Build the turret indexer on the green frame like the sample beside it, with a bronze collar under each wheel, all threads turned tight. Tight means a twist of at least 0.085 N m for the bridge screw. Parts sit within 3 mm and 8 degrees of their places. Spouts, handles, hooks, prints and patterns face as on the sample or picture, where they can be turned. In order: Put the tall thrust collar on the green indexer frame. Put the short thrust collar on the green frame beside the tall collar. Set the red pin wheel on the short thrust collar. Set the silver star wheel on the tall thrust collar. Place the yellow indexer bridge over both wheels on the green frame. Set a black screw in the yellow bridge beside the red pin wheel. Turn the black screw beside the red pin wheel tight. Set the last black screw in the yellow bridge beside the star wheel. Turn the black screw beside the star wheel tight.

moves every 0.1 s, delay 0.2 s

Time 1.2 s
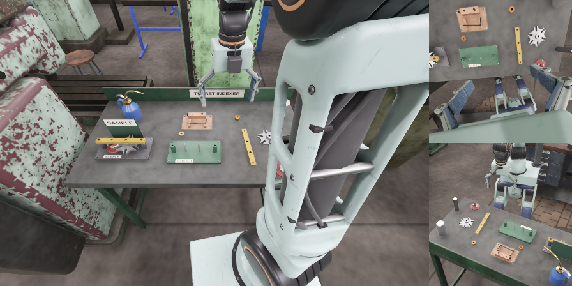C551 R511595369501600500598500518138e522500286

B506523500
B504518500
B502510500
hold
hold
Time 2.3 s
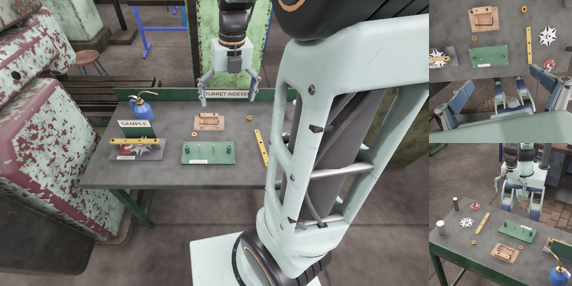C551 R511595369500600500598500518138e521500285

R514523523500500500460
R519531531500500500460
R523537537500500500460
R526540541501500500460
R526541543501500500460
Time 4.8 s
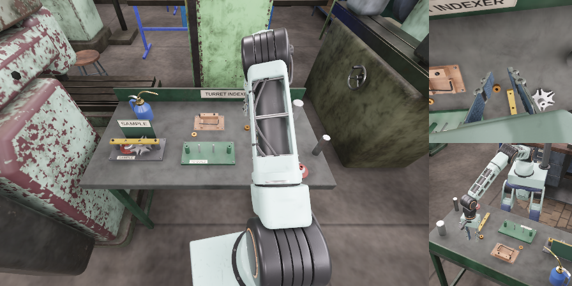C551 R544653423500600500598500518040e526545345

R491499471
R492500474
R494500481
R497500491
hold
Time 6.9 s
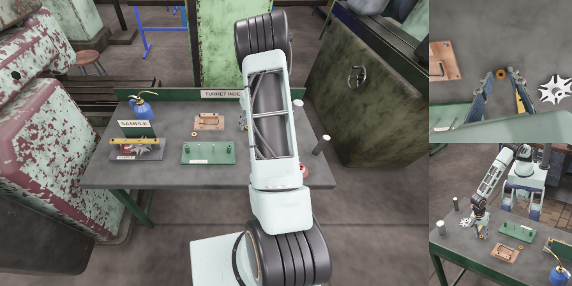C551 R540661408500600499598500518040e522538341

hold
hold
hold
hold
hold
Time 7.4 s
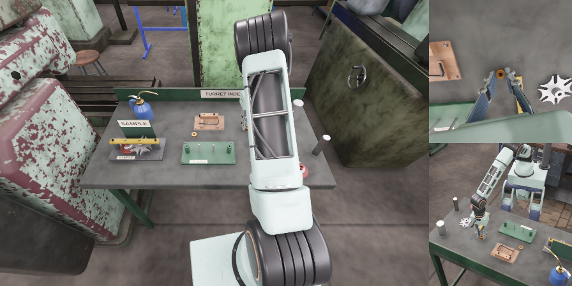C551 R540661408500600499598500518025e522538341

hold
R500492500
R500481499
R496468496
R490459491
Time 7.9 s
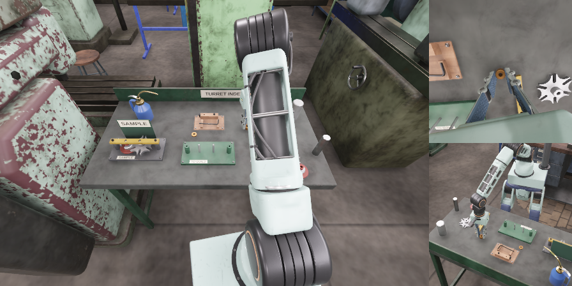C551 R540657408500600499598500518025e522536339

R478460480
R467467469
R458480462
R455490460500500500500
R453497459
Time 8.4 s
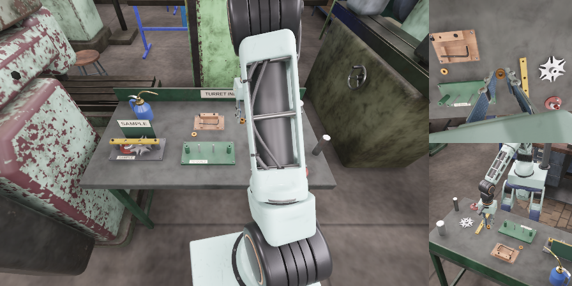C551 R524639393500600500598500518025e515520324

R454500458
R458504461
R464507467
R474509477
R484510486
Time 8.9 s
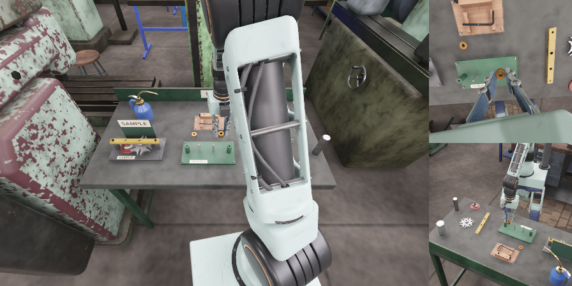C551 R504640374500600501598500518025e508511309

R493506494
hold
hold
hold
hold
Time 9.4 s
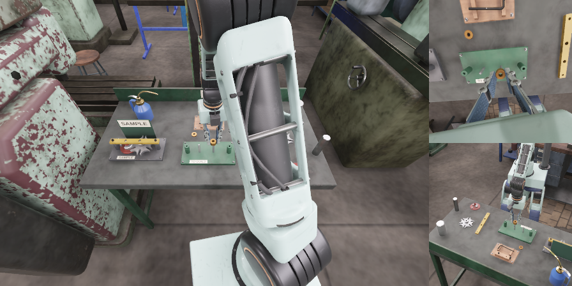C551 R499643370500600500598500518025e506511308

R501501500
R501503500499500500500
R501505500
R500505501
R500505500
R500505500
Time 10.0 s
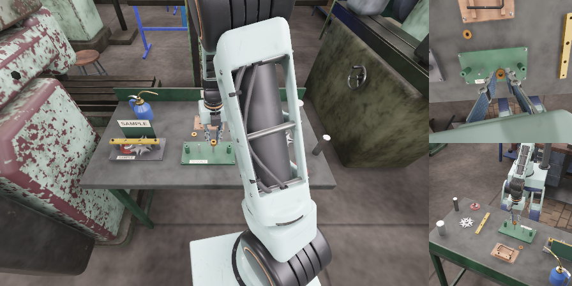C551 R500644371500600499598500518025e506512309

R500506500
R500506500
R500505500
R500505500
R500505500e495503503
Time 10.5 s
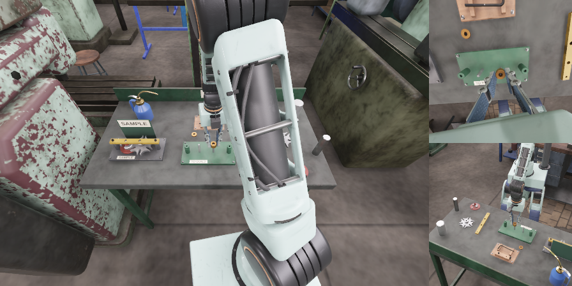C551 R500647370500600499598500518025e505513311

R500505500
R500505500
R500505500
R500505500
R500505500
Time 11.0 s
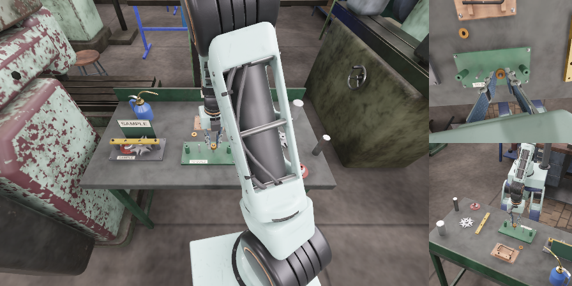C551 R500650370500600499598500518025e504515313

R500505500
R500505500
R500505500
R500505500
R500506500
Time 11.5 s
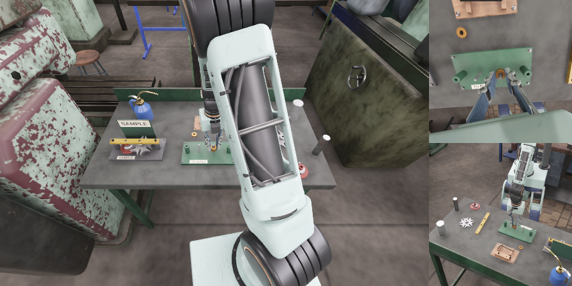C551 R500653370500600499598500518025e503516314

R500506500
R500505500
R500505500
R500505500
R500505501
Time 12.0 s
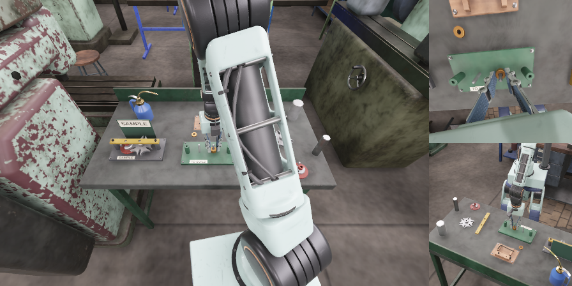C551 R500657370500600499598500518025e503518316

R500505500
R500500500
hold
hold
hold
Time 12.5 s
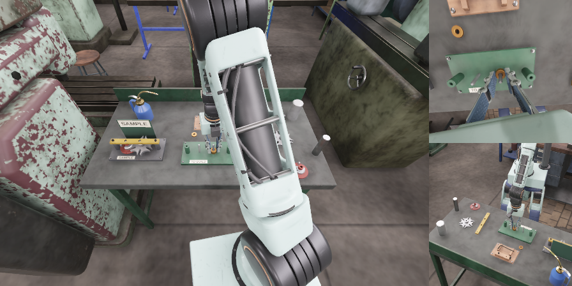C551 R500658370500600499598500518025e503518317

hold
hold
R500500500500500500510
hold
hold
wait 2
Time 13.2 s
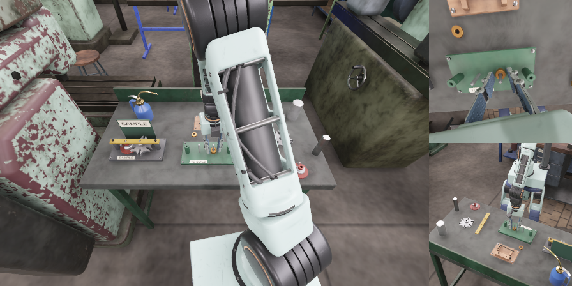C551 R500658370500600499598500518035e503518317

R500496501
R500489501
R500483508
R498479520500500500504
R495484534
R491493545
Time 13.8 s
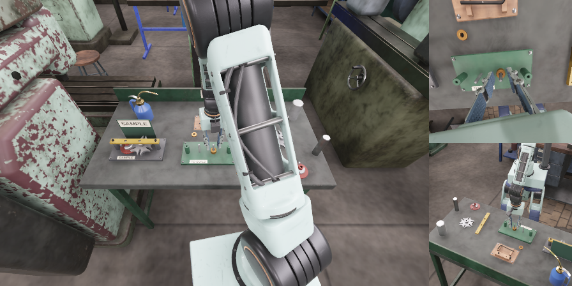C551 R499651375500600500598500518035e503517315

R479499546
R465501538501500500500
R458504526
R459506515
R469509509
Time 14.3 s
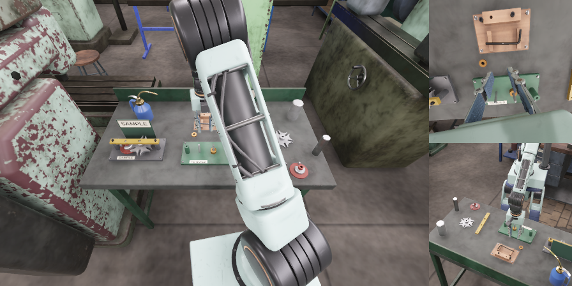C551 R486650395500600499598500518039e497528325

R481510504
R492508502
R497504500
hold
hold
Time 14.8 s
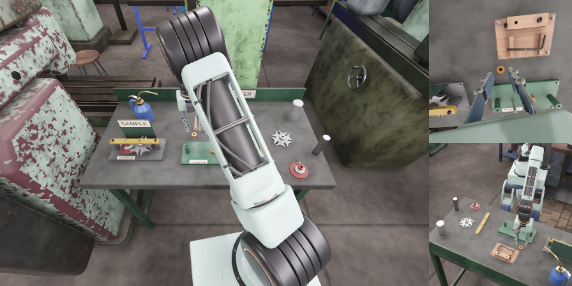C551 R476654398500600500598500518039e492533327

R500501500
R501505500
R501511501
R501516501
R500518501
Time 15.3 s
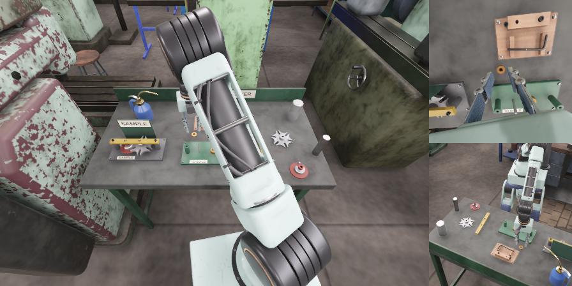C551 R476656398500600500598500518039e492534328

R500515500
R500509500
R501504500
hold
hold
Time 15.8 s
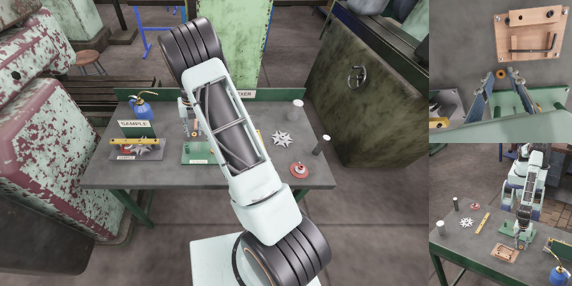C551 R476662398500600500598500518039e491538330

R500500500500500500475
hold
hold
hold
hold
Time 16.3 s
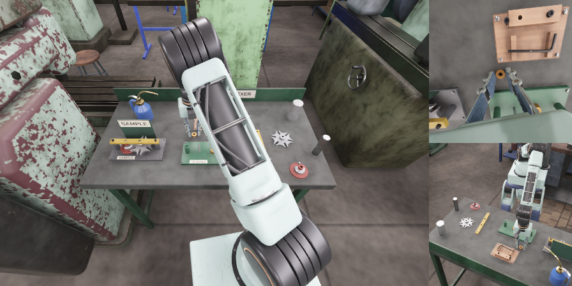C551 R477662398500600500598500518026e491538330

hold
hold
hold
R500491500
R500480499
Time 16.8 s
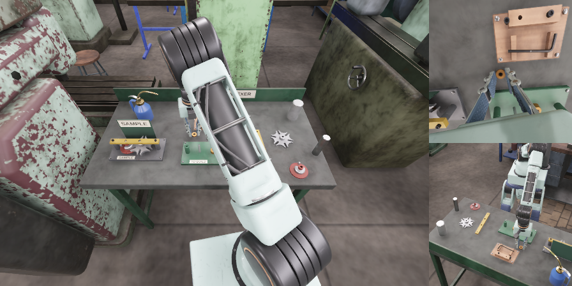C551 R477662398500600500598500518025e491538330

R501465495
R503455489e504473478
R508457473
R512467456
R515484448
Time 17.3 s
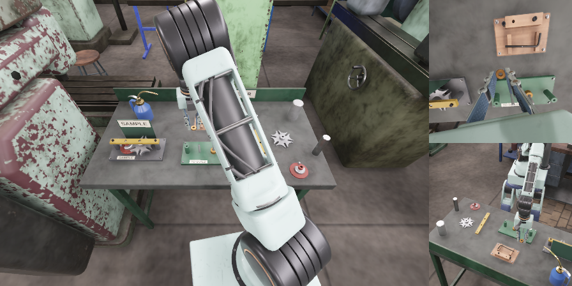C551 R478644392500600501598500518025e494525320

R514499450
R510509466
R506512481
R503509491
hold
